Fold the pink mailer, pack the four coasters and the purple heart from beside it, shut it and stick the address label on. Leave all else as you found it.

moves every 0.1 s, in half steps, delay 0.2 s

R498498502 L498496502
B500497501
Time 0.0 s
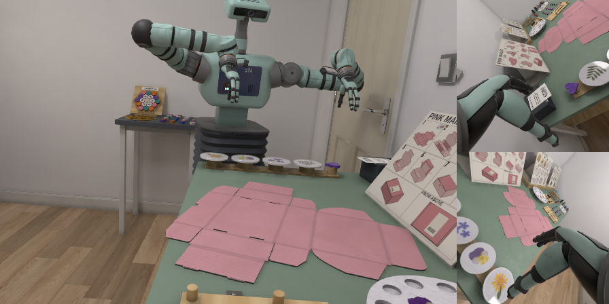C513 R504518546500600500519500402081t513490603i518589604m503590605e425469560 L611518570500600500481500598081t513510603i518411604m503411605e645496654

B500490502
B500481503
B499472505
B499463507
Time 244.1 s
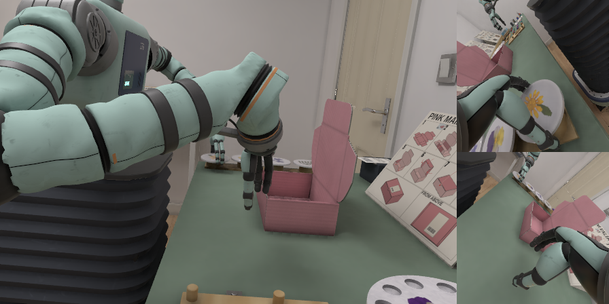C513 R513545382503600507536493593059t512503605i518575606m504576606e445521323 L494570538501600496476504597081t513514601i518405601m503407602e434487585

L498484498
hold
L498496500
Lt499487503m500505501
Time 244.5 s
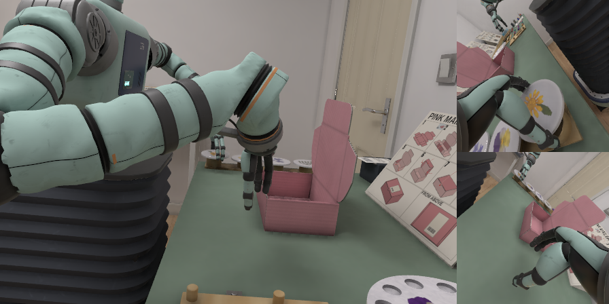C513 R513545382503600507536493593059t512503605i518575606m504576606e444521323 L494567537501600496476504597081t513514601i518405601m503407602e434485585

L498496500
L498488500
L500476498
L507450487
L515430470
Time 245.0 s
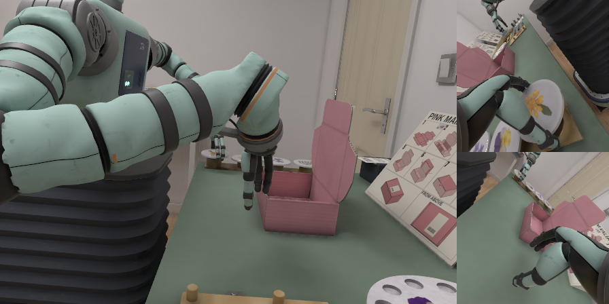C513 R513545382503600507535493593059t512503605i518575606m504576606e444521323 L494565538501600496476504597081t513514601i518405601m503407602e434482585

L527444451e528484497
L538468436e536538502
L544480425e547572503
L550488416
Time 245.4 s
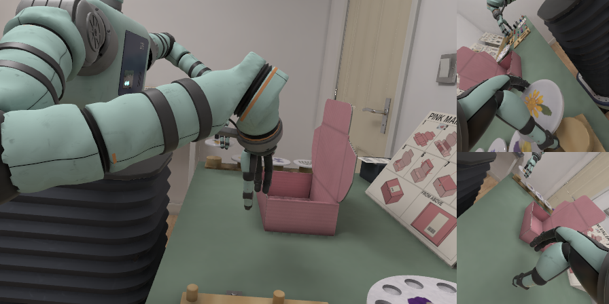C513 R513545382503600507535493593059t512503605i518575606m504576606e444521323 L499554530501600497476503597081t513513601i518405601m503407602e440479585

L553492414
L553492414
L553492412
L553492414
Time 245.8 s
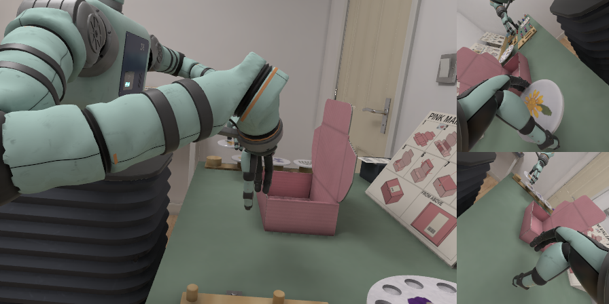C513 R513545382503600506536493593059t512503605i518575606m504576606e445521323 L511552512500600497476503597081t513513601i518405601m503407602e456498582

L553492414
L556494416t499488503m501506502
L556496418
L556496418
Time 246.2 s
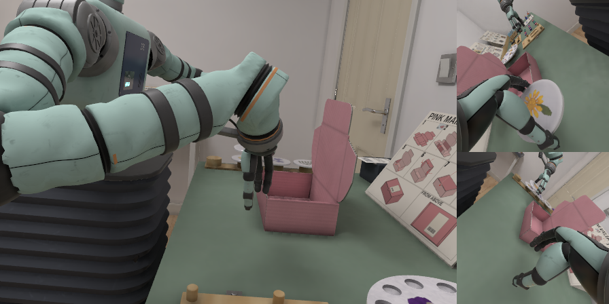C513 R513545382503600506536493593059t512503605i518575606m504576606e444521323 L525551491500600497476503597081t513513601i518405601m503407602e475509571

L554496416
L551496414
L545498413
L535500408
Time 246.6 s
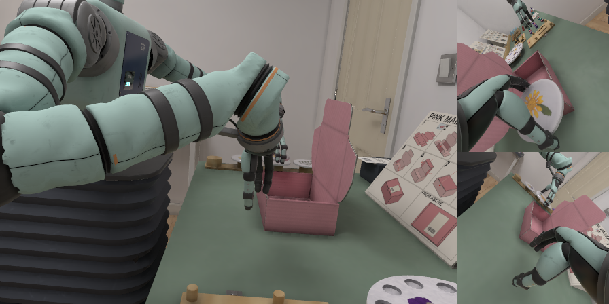C513 R513545382503600507536493593059t512503605i518575606m504576606e444521323 L536551475500600497476503597081t513514601i518405601m504407603e491513555

L520502405
L506504403
L499502432
L497500472
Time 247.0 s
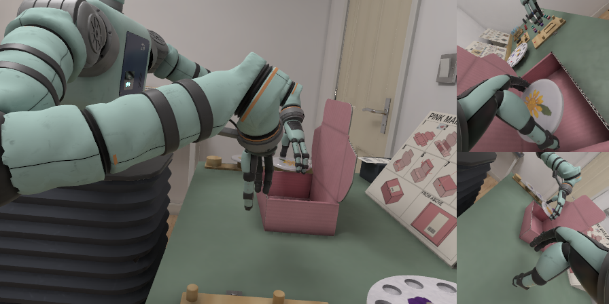C513 R513546382503600507535493593059t512503605i518575606m504576606e444521323 L544552454500600497476503597081t513514601i518405601m504407603e502515538

hold
hold
hold
hold
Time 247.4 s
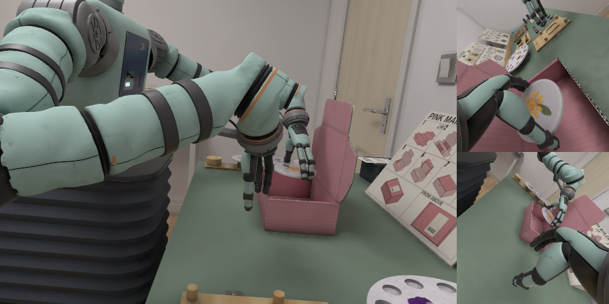C513 R513545382503600507535493593059t512503605i518575606m504576606e444521323 L544552448501600496476504597081t513514601i518405601m504407603e503516535

hold
L498498502
hold
hold
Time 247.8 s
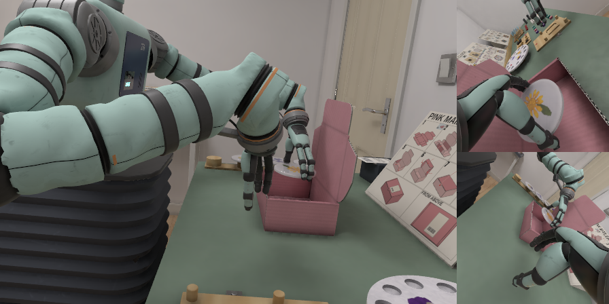C513 R513546382503600507536493593059t512503605i518575606m504576606e444521323 L544552448501600496476504597081t513514601i518405601m504407603e503516535

L498538502500498500500
L498580502
L498592502t499489502i499514504
L498586502
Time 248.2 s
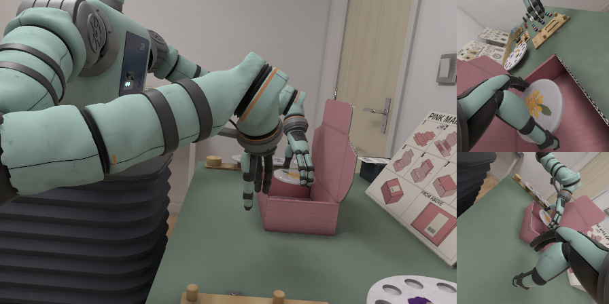C513 R513546382503600507536493593059t512503605i518575606m504576606e444521323 L544562448500600496475503597081t513514601i518405601m504407603e501521534

L496558502
L496526500
L498508500
L498502502
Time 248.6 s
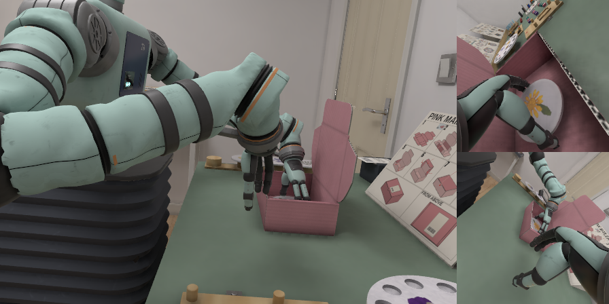C513 R513545382503600507535493593059t512503605i518575606m504576606e444521323 L544575448500600496475504597081t513513601i518405601m504407603e497527531

hold
hold
L498498502t499493502i499510504m500505501
Lt500498500i500503501m500502500
Lt500501500i500499500m500499500
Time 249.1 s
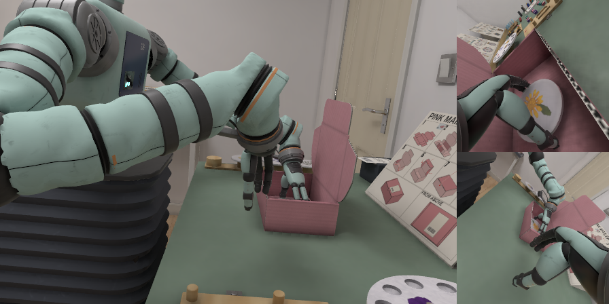C513 R513546382503600507536493593059t512503605i518575606m504576606e444521323 L544576448501600497475503597081t513513601i518405601m504407603e497528531

Lt500501499i500499499m500498499
Lt498502499i500499499m500498499
Lt499502499i500498498m500498498
Lt500505497i500494496m500493495
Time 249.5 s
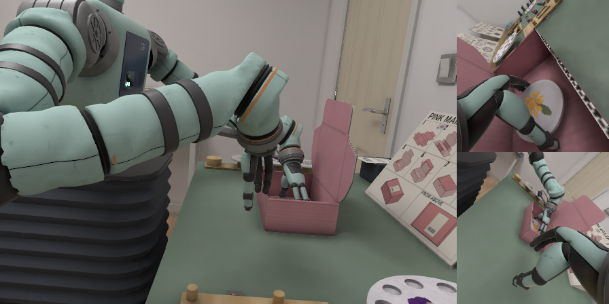C513 R513546382503600507535493593059t512503605i518575606m504576606e444521323 L544576448501600497475503597081t513515600i518403600m504404602e497528531

Lt502511493i500490492m500489492
Lt499510494i500493495
Lt500507495
Lt500503497
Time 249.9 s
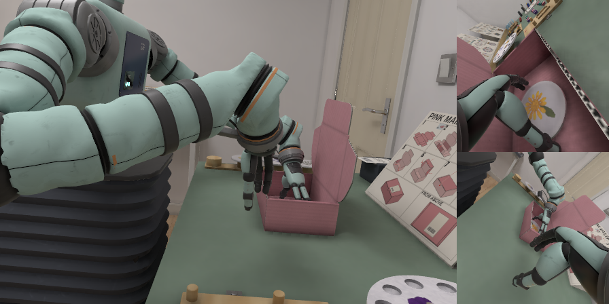C513 R513546382503600507535493593059t512503605i518575606m504576606e444521323 L544576448501600497475504597081t513525595i518395593m504395595e497528531

hold
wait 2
L498490500
L498452502
L497414506
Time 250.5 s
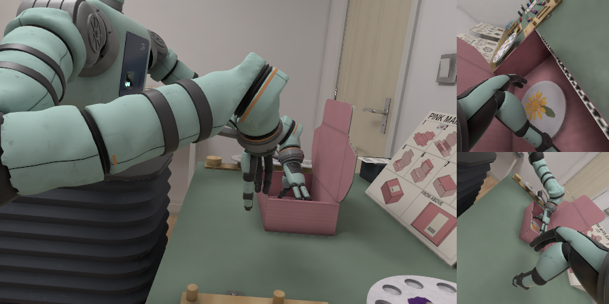C513 R513546382503600507535493593059t512503605i518575606m504576606e444521323 L544574448500600496475504597081t513528592i518394593m504393594e497528531

L493404525e509458531
L489412547
L481438572
L477462591
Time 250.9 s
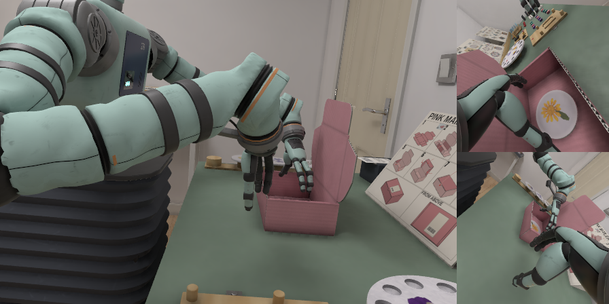C513 R513545381503600507535493593059t512503605i518575606m504576606e444521323 L543557453501600496475504597081t513528592i518394593m504393594e499519539

L476478601
L477488605
L477496605
L477498603
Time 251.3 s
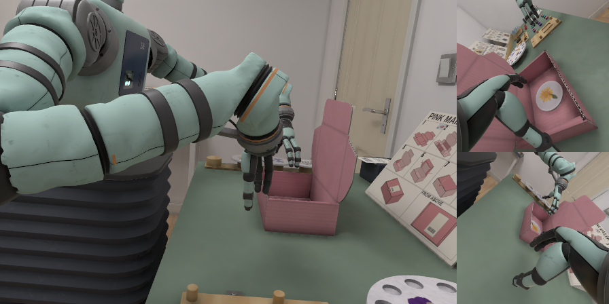C513 R513545382503600507535493593059t512503605i518575606m504576606e444521323 L537551474501600496475504597081t513528592i518394593m504393594e490513557

L475500603
L475504605
L477506603
L477506603
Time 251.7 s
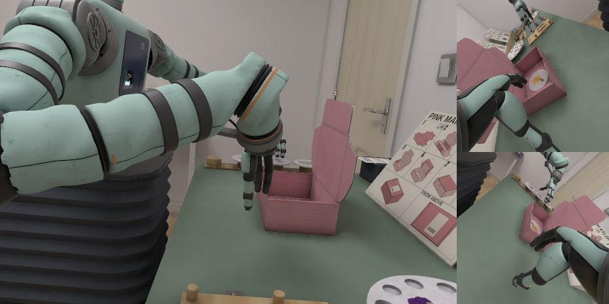C513 R513545382503600507535493593059t512503605i518575606m504576606e444521323 L532552496501600496475504597081t513528592i518394593m504393594e475508571

L475510603
L475512603
L475514603
L474516601
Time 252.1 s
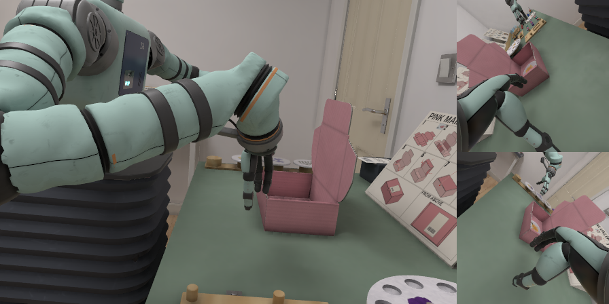C513 R513545382503600507535493593059t512503605i518575606m504576606e444521323 L527554519501600496475504597081t513528592i518394593m504393594e461502580

L474518601
L476516593
L484508558
hold
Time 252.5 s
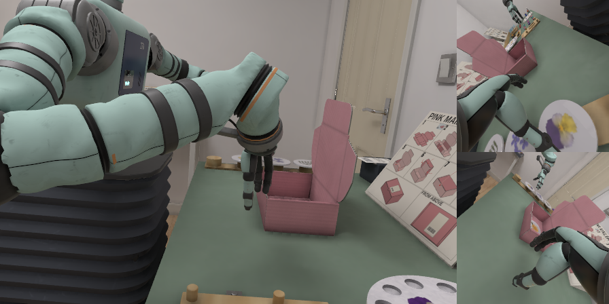C513 R513545382503600507536493593059t512503605i518575606m504576606e444521323 L521558540501600496475504597081t513528592i518394593m504393594e450497583

hold
hold
hold
L496534500t500498502i500503502m500502502
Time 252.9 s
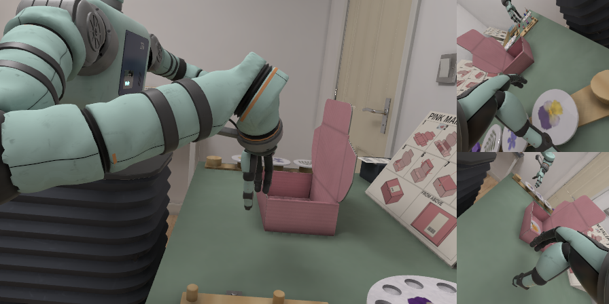C513 R513545382503600507536493593059t512503605i518575606m504576606e444521323 L521559543501600496475504597081t513528592i518394593m504393594e449496583

L496566500t500496504i500504504m500505504
L498556498t500496503i500504503
L498530498t500499500i500501500m500501500
L498512498t500494503i500504502m500502501
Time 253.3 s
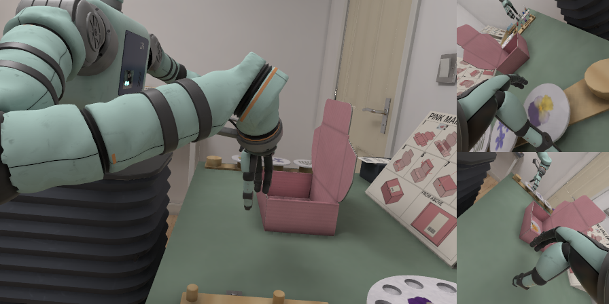C513 R513545382503600507535493593059t512503605i518575606m504576606e444521323 L521569543500600496475504597081t513525595i518397596m504397597e450504582

L498502500t500499501i500500501m500500501
Lt500498501i500503502m500502501
hold
Lt500501499i500500499m500501500
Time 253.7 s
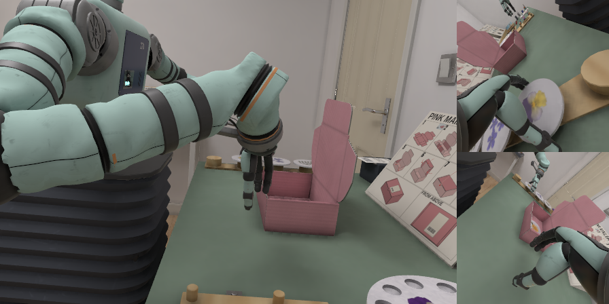C513 R513545382503600507535493593059t512503605i518575606m504576606e444521323 L520571543501600496475504597081t513522596i518400598m504398598e450505582

Lm500499500
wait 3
L496496498
hold
hold
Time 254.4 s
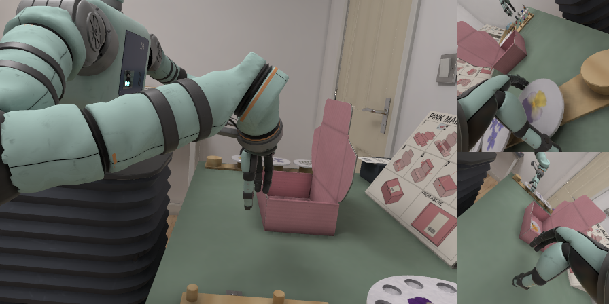C513 R513545382503600507535493593059t512503605i518575606m504576606e444521323 L520571543501600496475504597081t513523596i518399596m504398598e450505582

hold
Lt500495503i500503502m500505503
hold
Li500503502m500505503
Lt500498502i500503502m500505503
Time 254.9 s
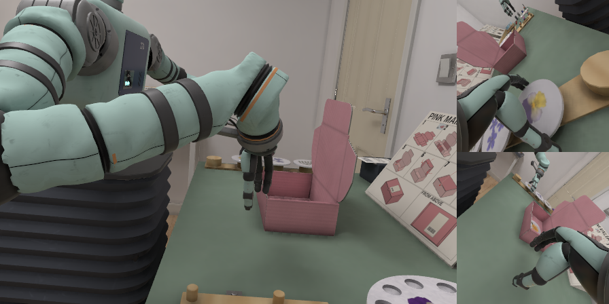C513 R513545382503600507535493593059t512503605i518575606m504576606e444521323 L520571543501600496475504597081t513520598i518401598m504402600e450505582

Li500502502m500504503
Lt500498501i500502502m500504503
Lt500497501i500498499m500505503
Lt500498501m500506502
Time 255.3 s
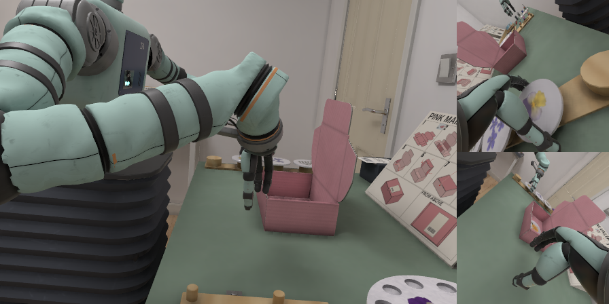C513 R513545382503600507535493593059t512503605i518575606m504576606e444521323 L520571543501600496475504597081t513518599i518402599m504406603e450505582

Lt500501499i500502501m500501500
Lt500494502i500507503m500503500
Lt500486504i500512505m500505500
Lt500480505i499513504m500507501
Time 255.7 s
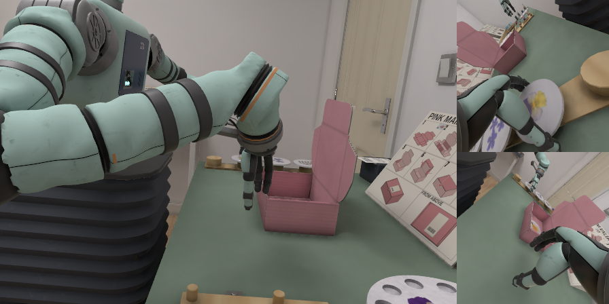C513 R513545382503600507535493593059t512503605i518575606m504576606e444521323 L520571543501600496475504597081t513517599i518404600m504408604e450505582

Lm500507501
Li499512504m500508501
hold
hold
hold
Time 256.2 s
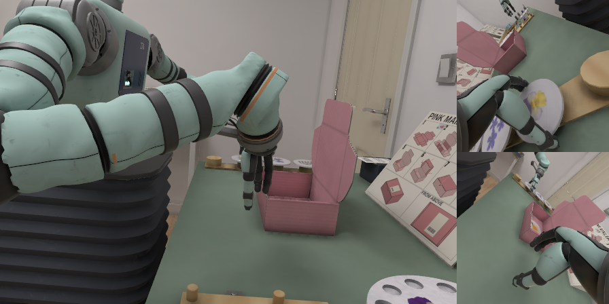C513 R513545382503600507535493593059t512503605i518575606m504576606e444521323 L520571543501600496475504597081t513513601i518404600m503408604e450505582

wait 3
Lt498485503i500514504
hold
hold
L500488500
L500474498
L499440492
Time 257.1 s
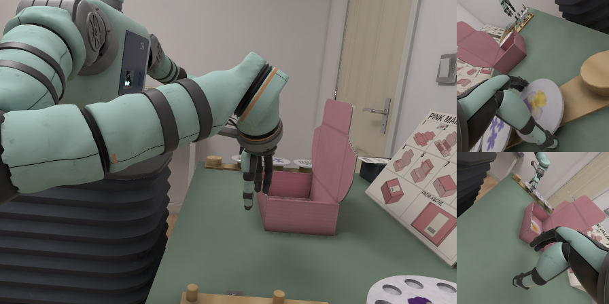C513 R513545382503600507535493593059t512503605i518575606m504576606e444521323 L520570543501600496475504597081t513513601i518405600m503408604e450504582

L502412478m501509501
L510424447
L519450416
L524472399
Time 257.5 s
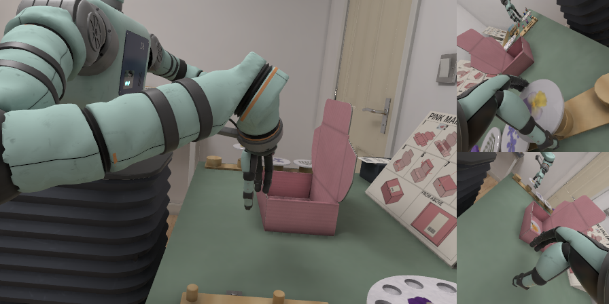C513 R513545382503600507536493593059t512503605i518575606m504576606e444521323 L522556537501600497475503597081t512513601i518405600m504408604e451496583

L525484395
L525490395
L525492395
L527492395
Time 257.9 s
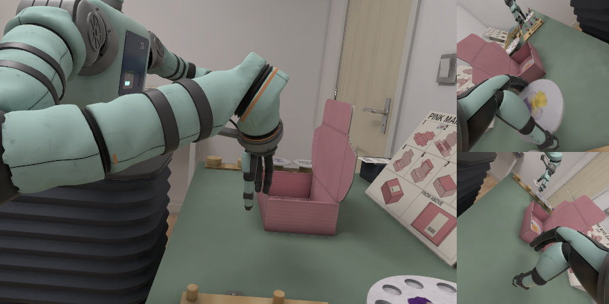C513 R514545382503600506535493593059t512503605i518575606m504576606e444521323 L528552514500600497475503597081t512513601i518405600m504408604e464502578

L529492394t500486503i498513504m500510502
L531494394
L531496394
L531496396
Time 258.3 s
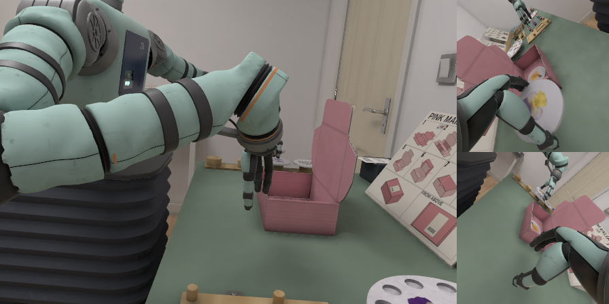C513 R513545382503600506535493593059t512503605i518575606m504576606e444521323 L535551491500600497475503597081t513513601i518405600m503409604e480509567

L529496396
L523498395
L517500394
L509502392
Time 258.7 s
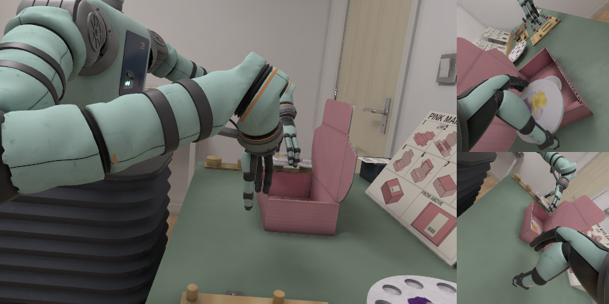C513 R513545382503600507535493593059t512503605i518575606m504576606e444521323 L543551465500600497475503597081t513513601i517405600m503409604e495513550

L501504397
L498502438
L496498480
hold
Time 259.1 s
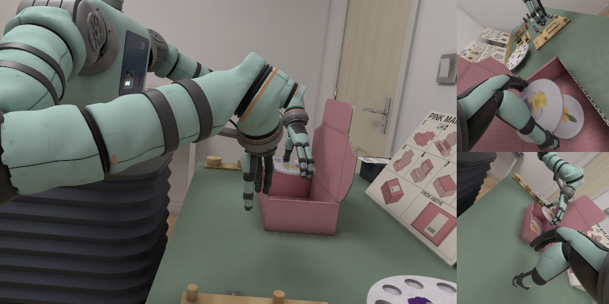C513 R513546381503600507535493593059t512503605i518575606m504576606e444521323 L544552448500600497475503597081t513513601i517405600m503409604e503515535

hold
hold
hold
Lt498486503i500513504
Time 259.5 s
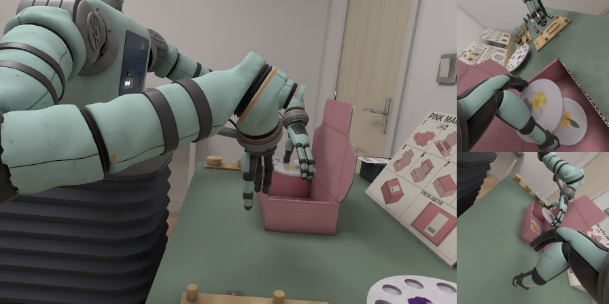C513 R513545382503600507535493593059t512503605i518575606m504576606e444521323 L544552448501600496475504597081t513513601i517405600m503409604e503515535

L498498502
hold
L498498504
hold
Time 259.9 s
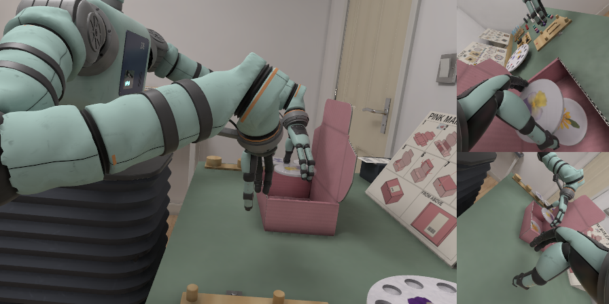C513 R513546382503600507536493593059t512503605i518575606m504576606e444521323 L544552448501600496475504597081t512513601i518405600m503409604e503515535

hold
L498538500
L498578500
L498590502
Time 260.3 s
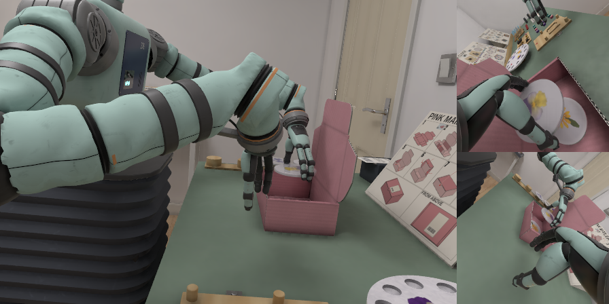C513 R513545382503600507535493593059t512503605i518575606m504576606e444521323 L544556448500600497475503597081t512513601i518405600m503409604e502517535

L498584502
L496556502
L496526502
L498510502
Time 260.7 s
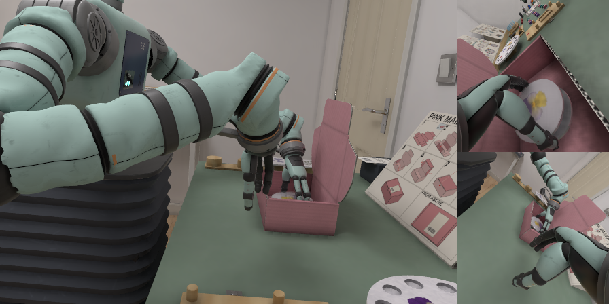C513 R513545382503600507535493593059t512503605i518575606m504576606e444521323 L544575448500600496475504597081t512513601i518405600m503409604e498526532

L498504502t500487503
hold
hold
Lt500494502i499507503m501505502
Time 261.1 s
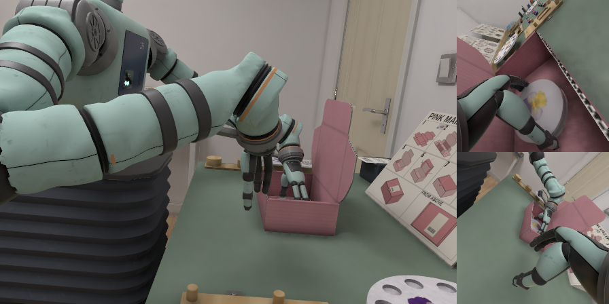C513 R513546382503600507535493593059t512503605i518575606m504576606e444521323 L544575448501600496475504597081t512514601i518405600m503408604e497527532

L498502502t499500500i500500501m500500501
Lt500501499i500499499m500499499
Lt500501499i500499499m500499499
Lt500502499i500499498m500499498
Lt500503499i500498498m500498498
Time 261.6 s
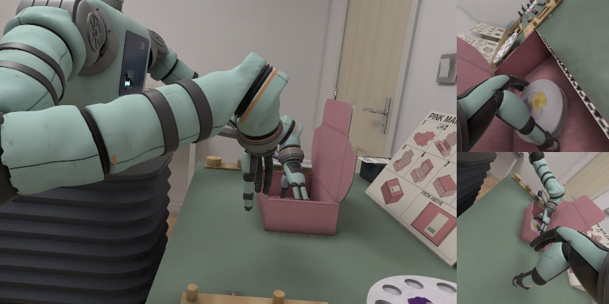C513 R513546382503600507535493593059t512503605i518575606m504576606e444521323 L544576448501600496475504597081t512515600i518403599m503405603e497527531

Lt504510494i500491493m500491493
Lt501510494i500490493m500487491
Lt500508494i500492495m500490493
Lt498504496i500498499
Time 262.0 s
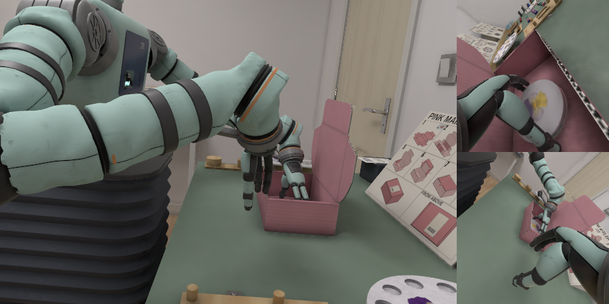C513 R513545382503600507535493593059t512503605i518575606m504576606e444521323 L544576448501600497475504597081t515524596i518396594m503398598e497527531

hold
hold
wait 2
L498474502
L498432502
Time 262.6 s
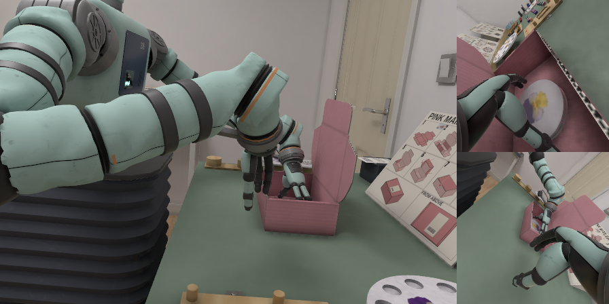C513 R513546382503600507535493593059t512503605i518575606m504576606e444521323 L544575448501600497475504597081t513528592i518394593m503393594e497527531

L498408516
L498410534
L498428559e497466549
L499450583e480476562
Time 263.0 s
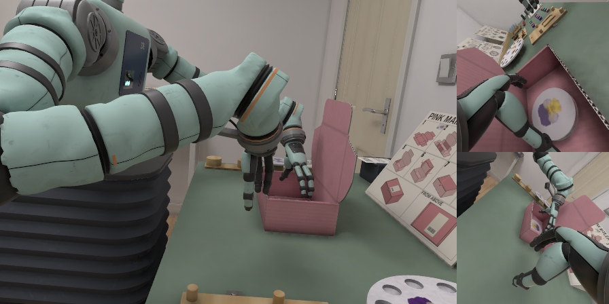C513 R513546382503600507535493593059t512503605i518575606m504576606e444521323 L544559451501600497475504597081t513528592i518394593m503393594e500518537

L498470599
L497482603
L497492603
L499498605
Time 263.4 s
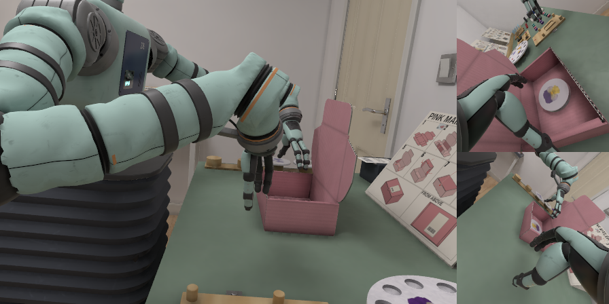C513 R513545382503600507535493593059t512503605i518575606m504576606e444521323 L543551471501600496475504597081t513528592i518394593m503393594e493513552

L499500605
L501500602
L501502602
L503504602
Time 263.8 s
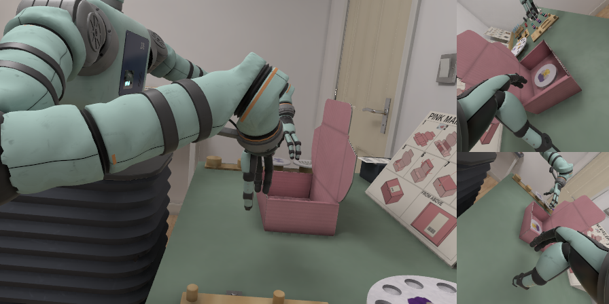C513 R513545382503600507535493593059t512503605i518575606m504576606e444521323 L543551494501600496475504597081t513528592i518394593m503393594e483510565

L505506602
L506508600
L508512600
L512516599
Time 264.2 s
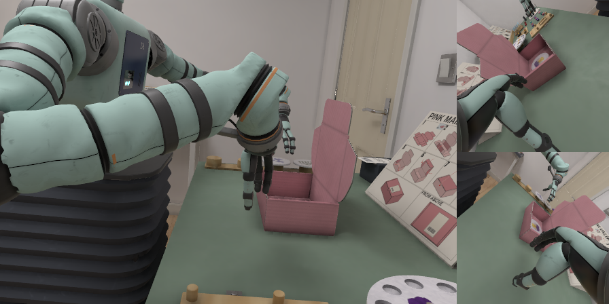C513 R513545382503600507535493593059t512503605i518575606m504576606e444521323 L544553516501600496475504597081t513528592i518394593m503393594e475507572

L514518597
L516520595
L512514573
L504504534
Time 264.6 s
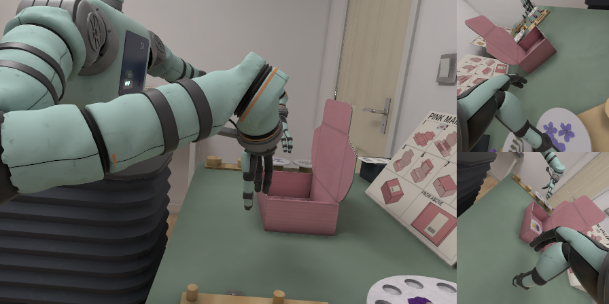C513 R513545382503600507536493593059t512503605i518575606m504576606e444521323 L548558540501600495475505597081t513528592i518394593m503393594e473508573

hold
hold
hold
L498498498
